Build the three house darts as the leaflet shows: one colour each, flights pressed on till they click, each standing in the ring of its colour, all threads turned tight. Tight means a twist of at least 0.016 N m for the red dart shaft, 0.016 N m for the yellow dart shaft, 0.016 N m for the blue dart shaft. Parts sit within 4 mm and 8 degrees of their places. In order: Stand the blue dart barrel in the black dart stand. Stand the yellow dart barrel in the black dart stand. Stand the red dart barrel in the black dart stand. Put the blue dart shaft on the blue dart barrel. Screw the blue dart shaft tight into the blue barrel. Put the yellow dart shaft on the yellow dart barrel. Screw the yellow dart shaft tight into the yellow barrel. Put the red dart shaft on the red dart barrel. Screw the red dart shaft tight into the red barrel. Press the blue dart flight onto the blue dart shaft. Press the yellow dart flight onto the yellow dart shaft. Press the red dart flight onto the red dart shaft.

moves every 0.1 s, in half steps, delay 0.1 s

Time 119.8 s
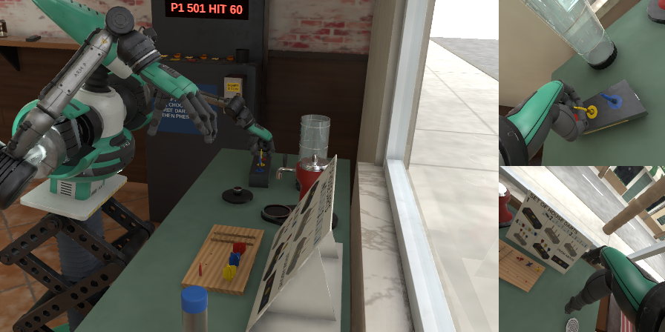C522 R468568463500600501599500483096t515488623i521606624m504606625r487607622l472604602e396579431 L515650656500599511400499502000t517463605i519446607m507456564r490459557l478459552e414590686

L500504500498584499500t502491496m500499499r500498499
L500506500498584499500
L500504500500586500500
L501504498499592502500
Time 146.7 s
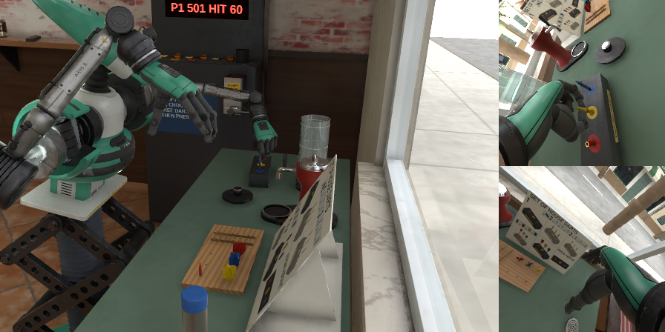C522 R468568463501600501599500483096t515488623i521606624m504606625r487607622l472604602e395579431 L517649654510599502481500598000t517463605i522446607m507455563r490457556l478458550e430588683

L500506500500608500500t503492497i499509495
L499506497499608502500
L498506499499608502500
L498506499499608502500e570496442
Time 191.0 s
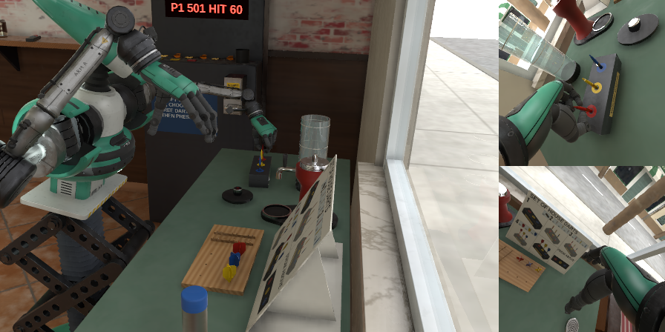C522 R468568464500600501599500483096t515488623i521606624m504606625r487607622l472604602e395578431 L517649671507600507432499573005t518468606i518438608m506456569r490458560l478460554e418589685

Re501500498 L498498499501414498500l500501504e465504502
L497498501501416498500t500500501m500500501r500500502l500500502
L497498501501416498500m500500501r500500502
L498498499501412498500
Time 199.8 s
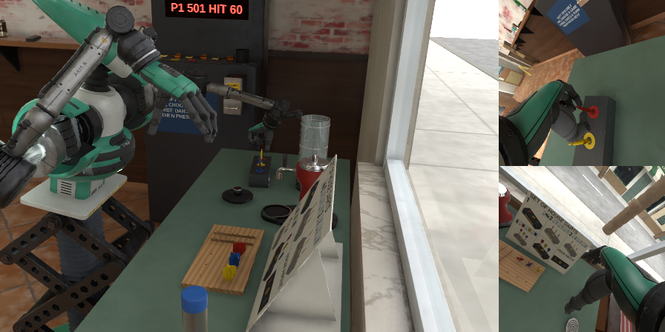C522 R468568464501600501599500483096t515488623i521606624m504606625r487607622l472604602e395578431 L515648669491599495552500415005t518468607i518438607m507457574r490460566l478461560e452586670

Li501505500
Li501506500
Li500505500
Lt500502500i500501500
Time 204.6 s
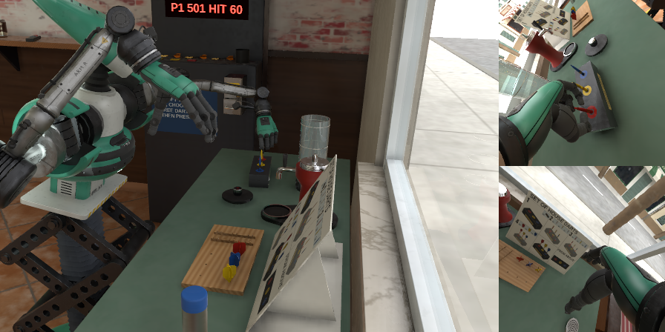C522 R468568464500600501599500483096t515488623i521606624m504606625r487607622l472604602e395578431 L518649670509600504477498597006t519469606i522438608m506457570r490460561l478461554e434587681

L499496502499394496500t499500500m500500503r500499503l500500502
L497496501499406496500i498500500r500500502l500500502e429514508
L497498501499412496500r500500502
L499498502501414496500l500500502
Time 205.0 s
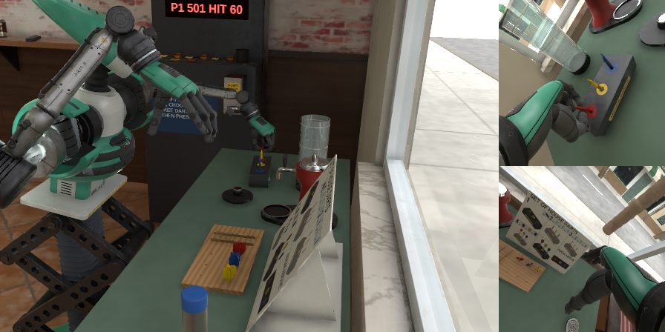C522 R468568464500600501599500483096t515488623i521606624m504606625r487607622l472604602e395578431 L517649670505599509416499554005t518468606i518438608m506457574r490459565l478461558e415590686

Re501500498 L499498502501416498500e483504500
L498498499501416498500m500500501
L498498499501412498500
L498498499502406501500l501500500
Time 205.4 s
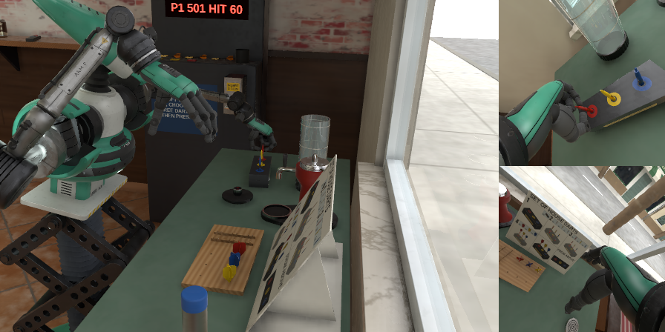C522 R468568464501600501599500483096t515488623i521606624m504606625r487607622l472604602e395579431 L516649671499600510400500493005t518468606i518438608m506457574r490459566l478461559e410591686

L498498499502396501500
L498500499503388499500
L499500497503384499500
L499500497502384501500e607482469
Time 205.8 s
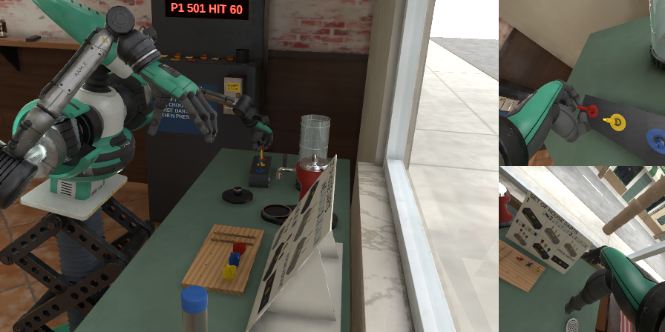C522 R468568464501600501599500483096t515488623i521606624m504606625r487607622l472604602e395579431 L515649671493600506435500424006t518468606i518438608m506457574r490459566l479461559e422589685

L499498497501384503500
L499496497503384503500
L498500493501384504500
L500498494501396503500e569500455
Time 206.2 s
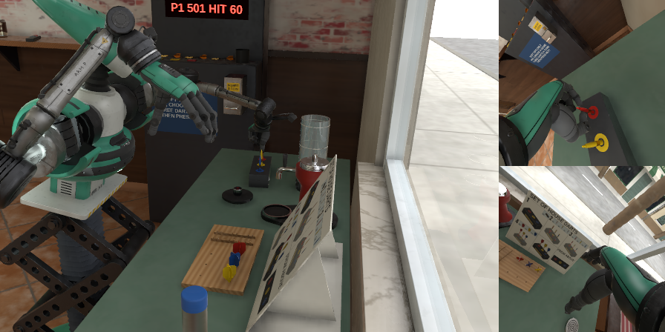C522 R468568464500600501599500483096t515488623i521606624m504606625r487607622l472604602e395578431 L515649670491600498516499401006t518468606i518438608m506457574r490459566l479461559e443586677

L499498496501438503500
L499498497501478503500
hold
hold
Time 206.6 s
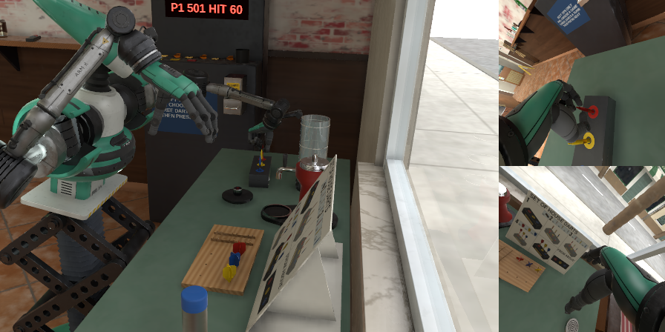C522 R468568464500600501599500483096t515488623i521606624m504606625r487607622l472604602e395578431 L515649669492600495553500415006t518468606i518438608m506457574r490459566l479461559e452586671

Lt500497500i500504500
Lt500495500i501505500
Li501505500
Li501505500
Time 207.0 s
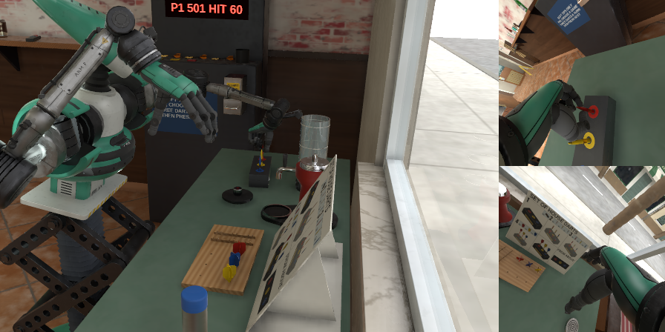C522 R468568464500600501599500483096t515488623i521606624m504606625r487607622l472604602e395578431 L515649669491599495552500415001t518465606i518442608m506457574r490459566l479461559e452586670

Li500505500
Lt500499500i500505500
Lt500500499i500503498m500500499
Lt501495496i502506495m500500497r500500497l500500498
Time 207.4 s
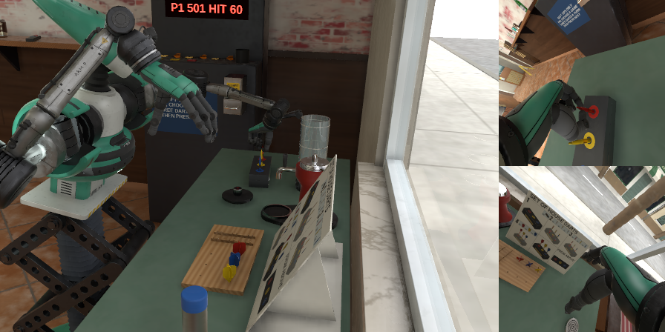C522 R468568464501600501599500483096t515488623i521606624m504606625r487607622l472604602e395578431 L515648669491599495552500415000t517464607i519446609m506457574r490459566l479461559e452586670

Lt501491494i502509493
Lm500500497r500500497l501500497
L500500500t501490495i501510495m500500497r500500497l501499497
L502504501m500500497
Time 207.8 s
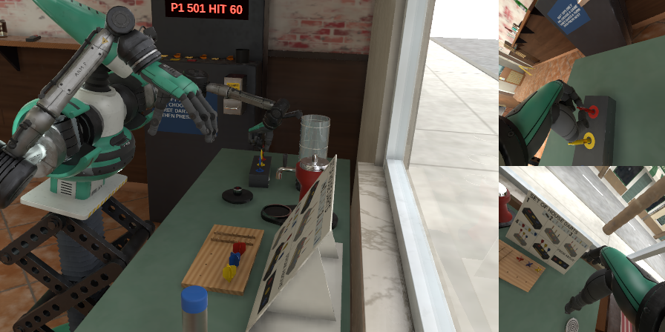C522 R468568464500600501599500483096t515488623i521606624m504606625r487607622l472604602e395578431 L515649669491599495552500415000t517463605i519447607m506457571r490459563l479461557e452586670

L502508501498510499500m500500497r500500497l500500498
L502508501498546499500t502491496i499509495m500500497r500500497l500500498
L501508503500582500500t502489495i499510494m500500497l500500498
L502508501499600502500t502488493i498512492m500500497r500499497l500499498
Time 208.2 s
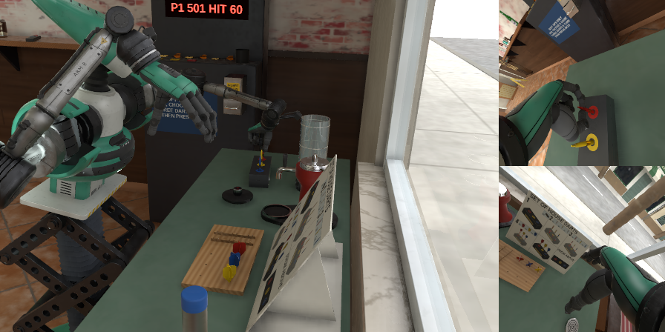C522 R468568463501600501599500483096t515488623i521606624m504606625r487607622l472604602e395578431 L515649669491600497532500405000t518463606i524446608m506457567r490460559l479460554e450586672

L502508501499602502500t503486492i500514490m500500497l500499498
L501506503498602499500t503485491i504515490m500499498
L502506501498602499500t502483490i504516489r500499499l500499499
L503506499499602502500m500499499
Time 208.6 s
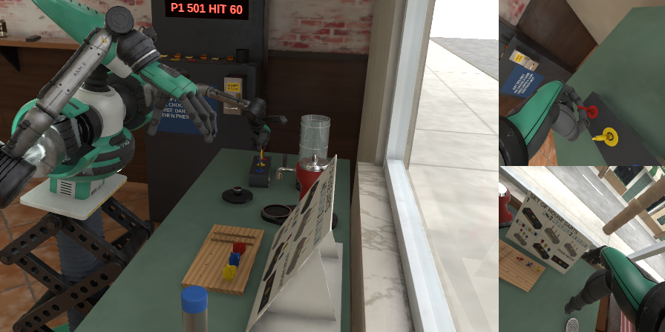C522 R468568464501600501599500483096t515488623i521606624m504606625r487607622l472604602e395578431 L515649670491600504459500409000t520463605i519446608m506456564r490459557l478459551e435587681

L503506497499604502500m500499499r499499499
L501508496500604500500i504517488r499499499e419512513
L501508496498602499500e431512507
L500508494497596501500e450510503
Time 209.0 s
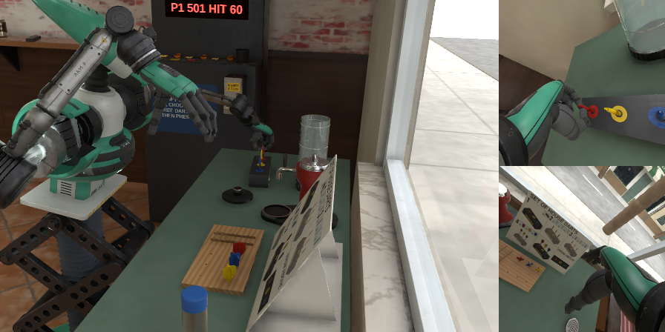C522 R468568464501600501599500483096t515488623i521606624m504606625r487607622l472604602e395579431 L516649671496599510407500462000t521461605i519446608m506455563r490458556l478459551e417589686

L501508492498588499500t498486491e470504500
L503502491499560497500t500486492i504516490e488504498
L500500489501526498500t500486491
L498502489
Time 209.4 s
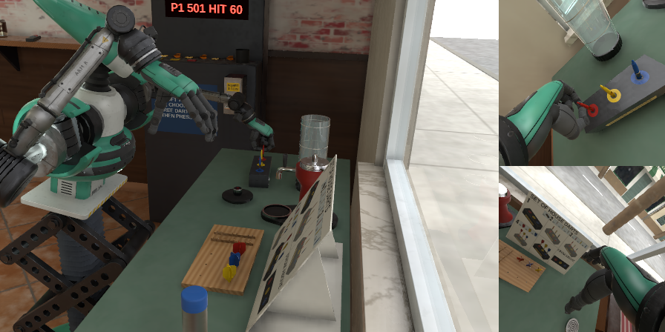C522 R468567464501600501599500483096t515488623i521606624m504606625r487607622l472604602e395578431 L517650672502599510401500513000t521459605i519449607m506455563r489457556l478459551e410590686

Lt500484490i504517488
hold
L498502489t499488492i503512491m500500502r500500501l500500501
L498498489t498498499i501501497m500502504r501503503l501501504
Lt497507501i499491500m500501509r500502506l501502507
